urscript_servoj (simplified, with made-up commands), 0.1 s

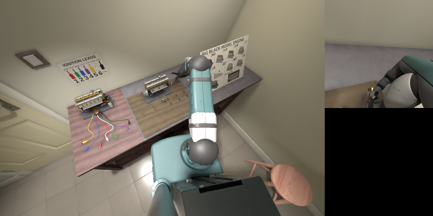R joints 10 63 79 -1 24, 753 -90 927, 12 23 -97, 88 -48 0, 6, tips 16 31 125, 16 61 126, 6 44 69. Torso joints 774. Base. Head -9 60. Camera 6 162 1709, 49 -8 -87, -16 -99 0
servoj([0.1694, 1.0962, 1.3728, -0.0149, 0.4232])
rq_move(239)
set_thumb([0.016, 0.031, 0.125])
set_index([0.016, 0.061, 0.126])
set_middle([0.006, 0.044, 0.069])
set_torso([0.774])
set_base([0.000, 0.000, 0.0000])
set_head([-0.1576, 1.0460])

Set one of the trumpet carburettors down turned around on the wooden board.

servoj([0.1614, 1.0197, 1.4038, 0.0600, 0.3525])
rq_move(255)
set_thumb([0.016, 0.037, 0.123])
set_index([0.016, 0.055, 0.125])
set_base([0.000, 0.000, 0.0002])
